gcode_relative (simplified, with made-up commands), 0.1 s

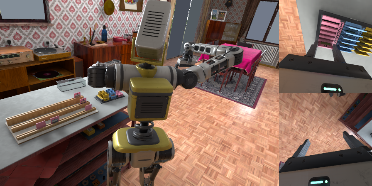R 350 -356 270, 0 0 -100, 0 100 0, 110. L 597 95 52, 0 1 -100, -52 86 0, 47. Base. Camera -728 207 684, 87 -21 -44, -19 -98 10

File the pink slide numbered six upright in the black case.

T2 G91 G1 X0.0 Y0.0 Z0.0 A0.0 B0.0 C0.0 S62.4
